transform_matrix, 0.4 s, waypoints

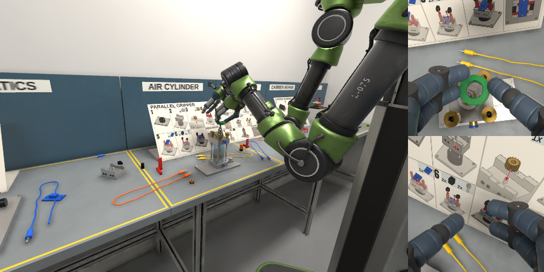R 570 -308 241, 62 -11 -77, -18 -98 0, 23, tips 0 -20 146, 12 19 147, -12 20 147. L 456 -173 225, 49 -43 -76, -77 -62 -14, 20, tips 0 20 145, 12 -14 146, -12 -21 147. Base. Camera 331 616 388, 25 -93 -29, -96 -26 3
right matrix: 0.763 -0.176 0.622 0.570 -0.136 -0.984 -0.112 -0.308 0.632 0.001 -0.775 0.241; gripper: 0.023; thumb: 0.000 -0.020 0.146; index: 0.012 0.019 0.147; middle: -0.012 0.020 0.147
left matrix: 0.413 -0.769 0.488 0.456 -0.655 -0.623 -0.428 -0.173 0.633 -0.143 -0.761 0.225; gripper: 0.020; thumb: 0.000 0.020 0.145; index: 0.012 -0.014 0.146; middle: -0.012 -0.021 0.147
base: 0.000 0.000 0.000

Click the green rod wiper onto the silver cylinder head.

right matrix: 0.760 -0.176 0.626 0.570 -0.137 -0.984 -0.111 -0.307 0.636 -0.001 -0.772 0.241
left matrix: 0.436 -0.761 0.481 0.463 -0.649 -0.636 -0.419 -0.162 0.624 -0.130 -0.770 0.225; gripper: 0.005; thumb: 0.000 0.016 0.144; index: 0.012 -0.015 0.146; middle: -0.012 -0.014 0.145
base: 0.000 -0.001 0.001
